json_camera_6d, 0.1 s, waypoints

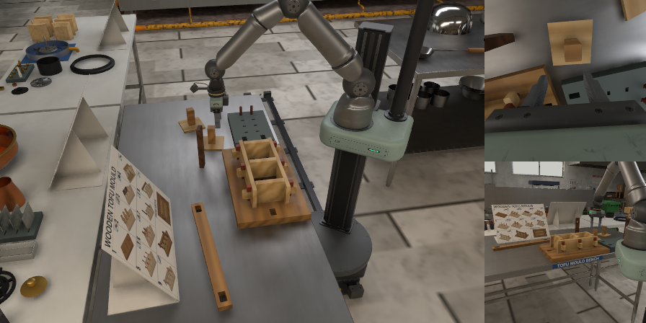R -98 -165 1597, 2 79 61, 0 -61 79, 58. Base. Camera 969, -1 -79 -61
{"arm": {"position": [-0.098, -0.165, 1.597], "rotation": [-1.000, 0.010, 0.013, 0.004, -0.607, 0.795], "gripper": 0.058}, "base": [0.000, 0.000, 0.000]}

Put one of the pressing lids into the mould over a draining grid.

{"arm": {"position": [-0.123, -0.169, 1.610], "rotation": [-1.000, 0.004, 0.009, 0.004, -0.609, 0.793], "gripper": 0.058}, "base": [0.000, 0.000, 0.000]}
